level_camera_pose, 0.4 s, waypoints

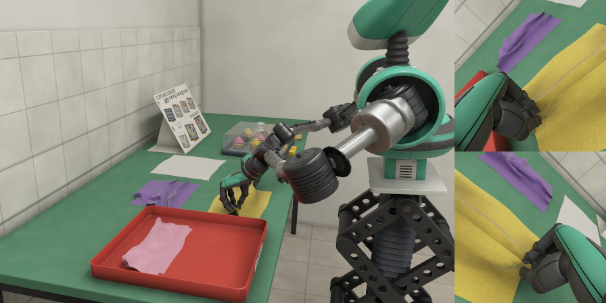R 93 554 1368, -3 100 -1, -98 -3 19, 0, tips 16 31 123, 20 43 123, 4 43 123, -12 47 122, -28 88 110. L 29 554 1179, -2 100 3, 91 3 -41, 0, tips 17 -31 123, 21 -45 124, 5 -42 123, -12 -47 122, -28 -49 110. Base. Camera 585, 1 30 95, 100 -2 0
R523638592497600499402497519000t500500500i500500500m500500500r500500500l500500500 L507639545498600503591503459000t500500500i500500500m500500500r500500500l500500500 B500500500

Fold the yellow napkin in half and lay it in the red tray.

R523629592497600499402498519000t504531486i498484491m500493496l501500500 L507629545498600503591503459000t503464483i498519490m500506496
